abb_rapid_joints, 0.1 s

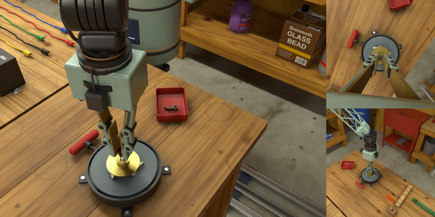R joints -38 43 94 0 43 -163, 683 508 112, 0 0 -100, -34 94 0, 16. Torso joints 151. Camera 963 853 660, -55 -45 -70, -62 78 -1
MoveAbsJ [-37.8,42.9,94.3,0.4,43.0,-162.5], vmax, fine, tool0;
g_MoveTo 15.9;
Set_torso [150.8];

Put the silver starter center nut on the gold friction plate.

MoveAbsJ [-37.8,43.1,94.4,0.4,42.5,-162.5], vmax, fine, tool0;
g_MoveTo 0.2;
